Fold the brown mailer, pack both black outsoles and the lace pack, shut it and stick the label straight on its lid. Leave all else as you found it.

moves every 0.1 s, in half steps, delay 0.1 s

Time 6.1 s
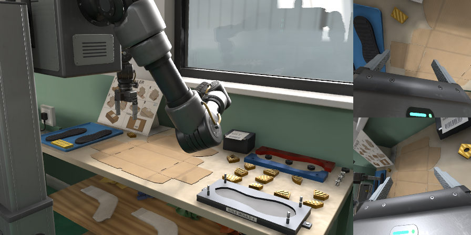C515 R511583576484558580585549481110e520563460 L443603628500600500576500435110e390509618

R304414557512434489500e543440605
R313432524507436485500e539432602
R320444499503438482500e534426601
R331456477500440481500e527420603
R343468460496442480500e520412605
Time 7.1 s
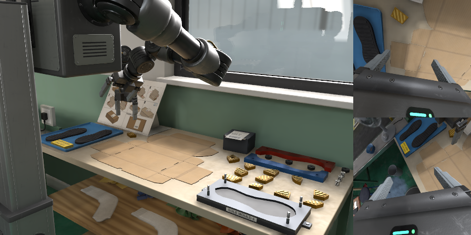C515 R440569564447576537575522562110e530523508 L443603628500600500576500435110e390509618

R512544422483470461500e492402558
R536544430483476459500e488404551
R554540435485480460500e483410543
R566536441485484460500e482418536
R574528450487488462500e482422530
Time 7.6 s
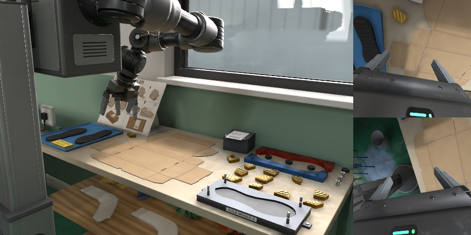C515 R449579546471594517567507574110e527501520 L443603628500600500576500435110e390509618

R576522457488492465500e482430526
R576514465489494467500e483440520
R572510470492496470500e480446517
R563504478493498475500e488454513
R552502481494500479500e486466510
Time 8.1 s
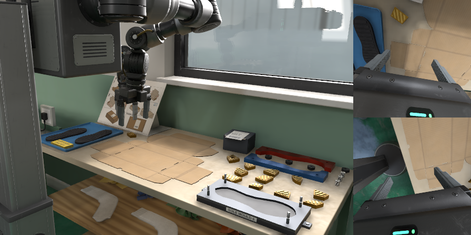C515 R467583538497600508563496577110e523486524 L443603628500600500576500435110e390509618

R540500485497500484500e491474510
R530500491497500489500e492482506
R518500495e494486505
Re497494503
hold
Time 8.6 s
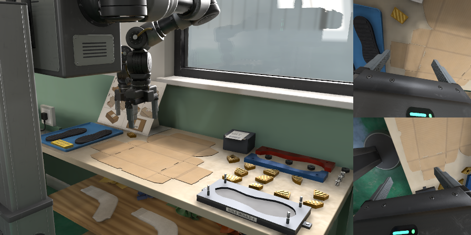C515 R474583535505600506563492577110e522482525 L443603628500600500576500435110e390509618

hold
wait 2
R500504500 L500498500
R500512500e500512500 Le497504503
R500520500e500522500 Le496508505
R500524500e500528500 Le494512505
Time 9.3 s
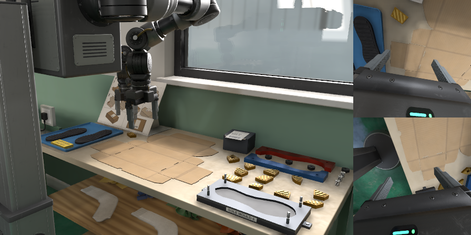C515 R474585535505600506563492577110e522484525 L443603628500600500576500435110e389510619

R500528500e500530500 Le494514505
R501536498e500536500 L500498500e494516506
R501540498e500540500 Le494518506
R500542500e500542500 Le494518506
R500544500e500544500 Le496518507
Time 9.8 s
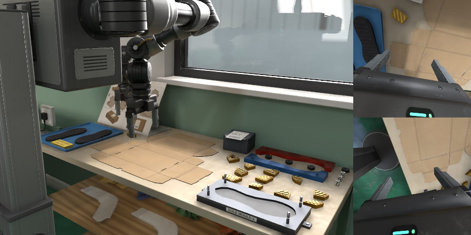C515 R474593535505600506563492577110e522493525 L443603628500600500576500435110e387514620

R498544499e499544502 Le496520505
R500540500e500540500 Le496518505
R500536500e500538500 Le496516505
R501534498e500536500 Le497518503
R500528500e500530500 L500500500e499514502
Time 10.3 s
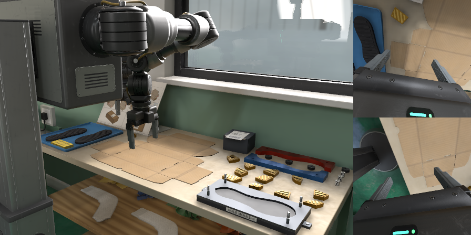C515 R474604535505600506563492577110e522504525 L443603628500600500576500435110e386519621

R500522500e500522500 Le499510502
R500516500
R501508498
R500502500
hold
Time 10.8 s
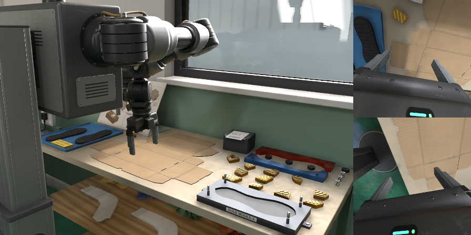C515 R474608535505600506563492577110e522507525 L443603628500600500576500435110e386520622

L501502498
hold
hold
L539502476501504498497e537490497
L575506454501508498493e576474490
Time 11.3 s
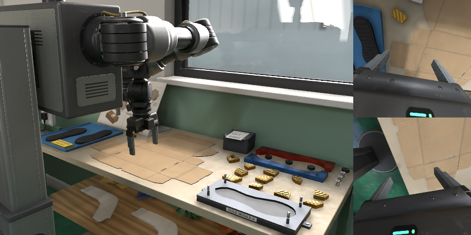C515 R474608535505600506563492577110e522507525 L445604627500600500576500435109e388520622

L599506438503510499500e602460481
L598506440503510499497e600458474
L596506440503510497500e597478469
L594506441503510497496e591498463
L594506441501510496500e588508458
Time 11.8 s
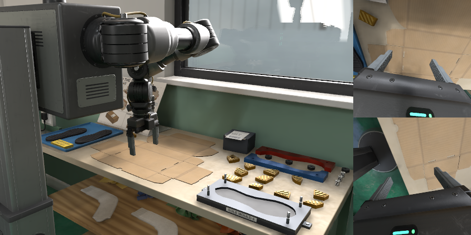C515 R474608535505600506563492577110e522507525 L470605612502600502570500428096e413513615

R495500503500500500472 L594508441501510498497
R480502517 L598508440503510497500
R461506530500498500460 L596512442503510497497
R453526536500498500460 L586530447503510497500
R454550534500500500464 L571554455501510496500
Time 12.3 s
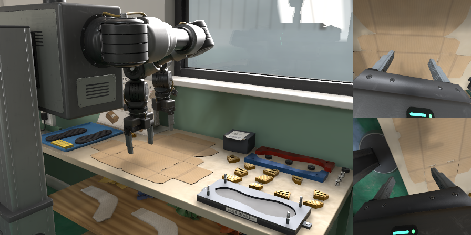C515 R468610540505600506562492578082e516510529 L494609597504600503563500422090e435517600

R472572523 L544574474501510496500
R489580509e487586496 L520584489503508499500
R500562500e504570489 L504564499
R501534498 L500536500
hold
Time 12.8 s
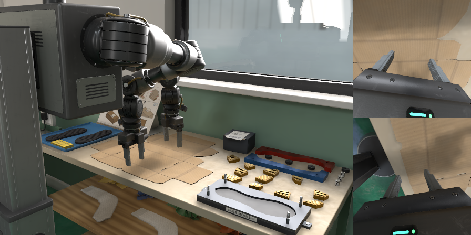C515 R464626543505600506563493578060e512525529 L500625594505600504559500419090e442528592

hold
hold
L499500502
hold
R503512503 L499518502
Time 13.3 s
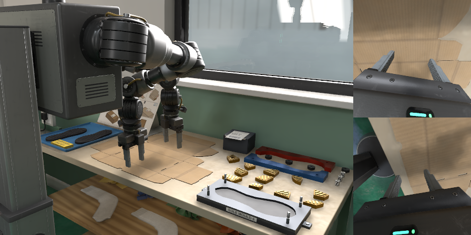C515 R464626543505600506563492577060e512525529 L500625594505600504559500419090e442528592

R503534509 L497546503e505526485
R503544511e499548489 L495558503e507534479
R502536507e502548486 L499544502
R502524501e502536488 L502524501
R498516499 L500514500
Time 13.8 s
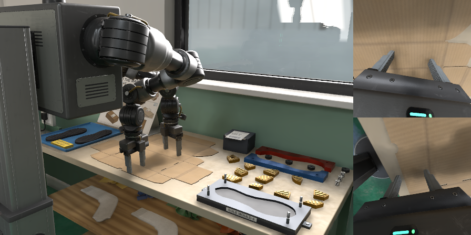C515 R465634545505600506563493577060e512534526 L499635594505600504559500419090e443534588

R498510499 L498512499
R498508499 L498512499
R500506500 L498514499
hold
hold
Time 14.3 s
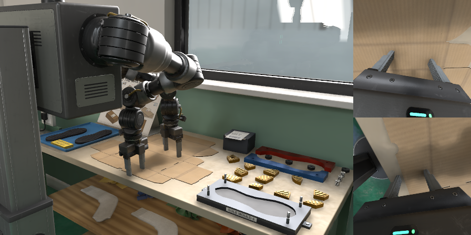C515 R464636544505600506563492577060e512536526 L499636594506600504559500419090e443535587

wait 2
R508502509
R512500514
R516500517
R510500514
R509494511
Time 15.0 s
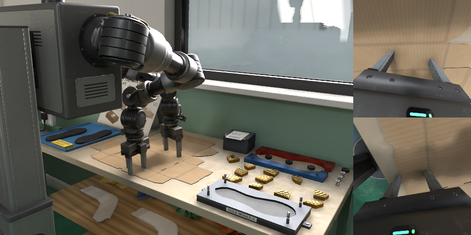C515 R466636546504600505563493578062e513536526 L499636594506600504559500419090e443535587

R507488511 L498516499
R509480511
R509470511
R511458512
R512448514503500497500
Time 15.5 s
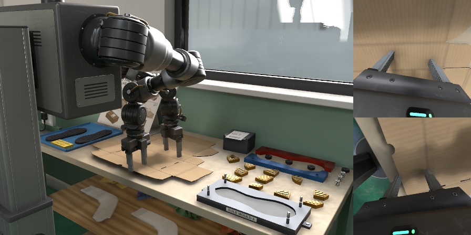C515 R466630547504600505563494578062e514531526 L500636594506600505559500419090e443535587

R515438519
R520432523503500497500
R525426529506500495500e511436505
R527422534e511422505
R533420542506500495500e504404508
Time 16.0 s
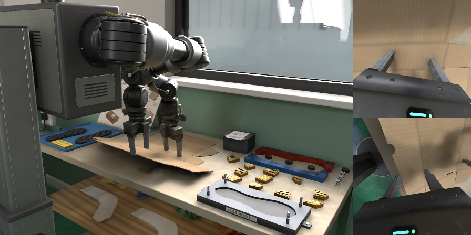C515 R469612551505600507562491578062e517517528 L500636595506600505559500419090e443535587

R538422547506502494500e501408503
R544424553508502494500e508420494
R547432557508500494500
R548440561508500496500
R545452556508500494500
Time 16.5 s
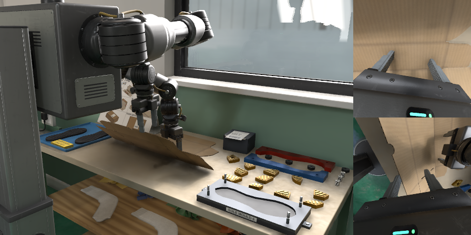C515 R478593561508599510562487578062e519498526 L500636595506600505559500419090e443535587

R518486522508502494500
R486524483511502493500
R465556458511500491500
R460568452511500491509
R462578455511500493500
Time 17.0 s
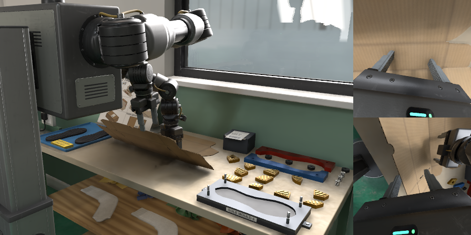C515 R475598557513598516561479576061e516502528 L500636595506600505559500419090e443535587

R465582458512500495516e462566520 L493510496499500502504
R467586458515498500500e471572512 L480476498500492500500
R468586461515496505503e480578502 L460440500501486498507
R477586472517494507500e510590486 L433432500504482495500
R489578488516494509500e538604464 L406456494503482497503
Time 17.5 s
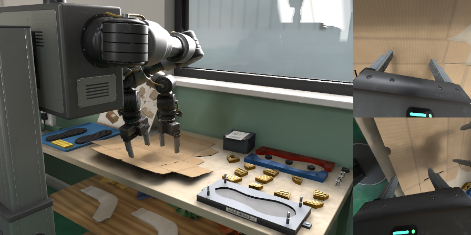C515 R467619548512595529560470574080e510521530 L492627594507600506565500424097e434529598

R505560506513494512500 L392480490503482497500
R516536515512494514500 L393492486503488497500
R514514515 L415512471503506497500e437510535
R507504504 L437528461503522499500e461516517
L464532466501520498500e484518503
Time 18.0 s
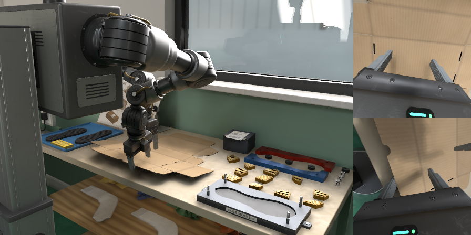C515 R468628549503593536560469574080e521533522 L470627589510599509566500425100e416530610

L483530482500510500500e492518500
R501500503 L494528492
L499524496
L499516497
hold
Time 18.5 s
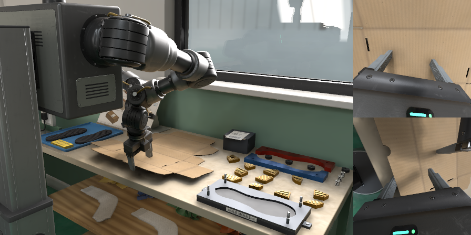C515 R469628549503593536560469574081e522533521 L467633586511599509563500422100e415534610

hold
hold
R501496503 L498512499
R503492505 L496520499
R506490508 L496524499
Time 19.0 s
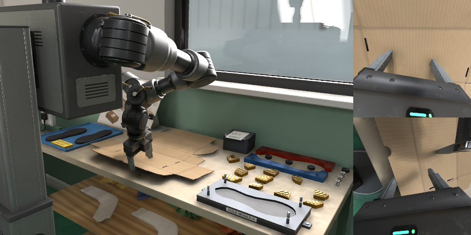C515 R469628549503593536559469574081e522533522 L467634586512599508563499422100e415535610

R507486511 L496524499
R511478518 L496522499
R514468523
R522466530
R529468534
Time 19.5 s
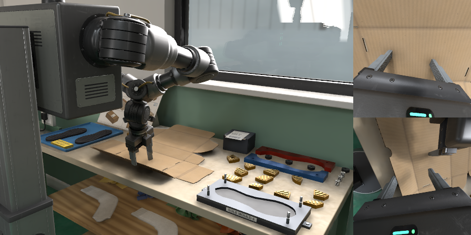C515 R471622553503593536559470575082e524527522 L467636586511599509563500422100e415536609

R538474539
R543484536
R535492528
R522496517
hold
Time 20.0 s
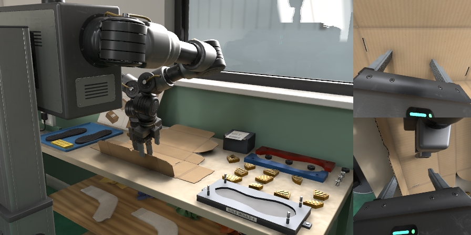C515 R478618559502593536560470574081e529523519 L467636586511599509563500422100e415536609

hold
hold
R528504511503498499500e514494490
R547508517505496497500
R550512522506496495500
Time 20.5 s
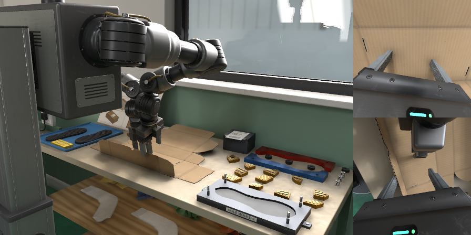C515 R481618561502593538559468575081e531523517 L467635586512599509563500422100e416536609

R537512524
R526512525
R519512520501500496500
R513508512
R506502502501500498494
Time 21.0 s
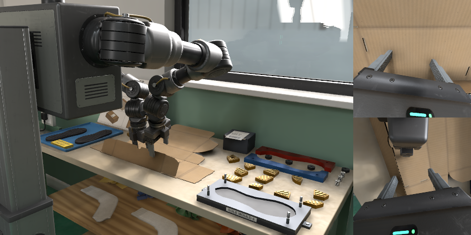C515 R486620565503592539557466575081e533524516 L467636586511599509563500422100e416536609

R494482477496506507500
R484464451491512516485
R484462438493520523500e536478471
R490474436494526525489
R496484438496528526500
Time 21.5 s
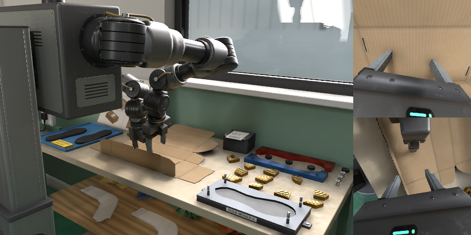C515 R483613554495593535571479568055e539520510 L468636586511599509563500422100e416536609

R498490439496528526485
R502496440498528527500
R504502440498528527481
R508510440498528527500
R514512442498528527482
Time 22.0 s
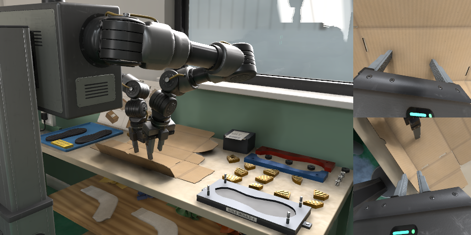C515 R484613538482592536588498548022e552526493 L468636586511599509563500422100e415536609

R516514442498528527500e543534400
R517516445499530525491e541534395
R522522450499530525500e530538390
R528530456499530523500e523540386
R534538464500530521500e514538393
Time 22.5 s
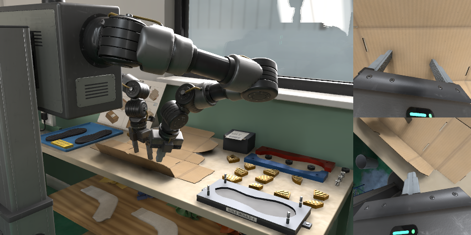C515 R489617525473587541595518524000e561536467 L468636586511599509563500422100e415536609

R534538473501528517500
R526528485500518513500
R513514493500510506500
R504506499
hold
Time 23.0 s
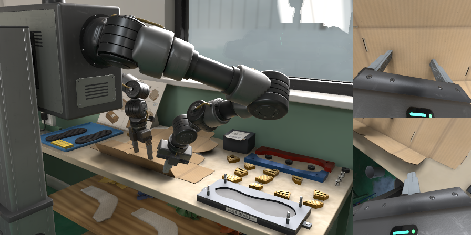C515 R494623521472585545596527510000e561541453 L468636586511599509563500422100e415536609

hold
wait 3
R501500504
hold
hold
hold
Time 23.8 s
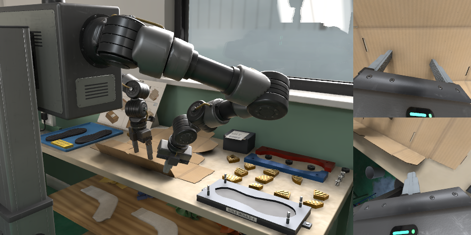C515 R494623521472585545596527510000e561541453 L468636586511599509563500422100e416536609

L496510499
L496504499
L501504498499504502500
L503504497500506500500
L504510495500506500500
L503514497
hold
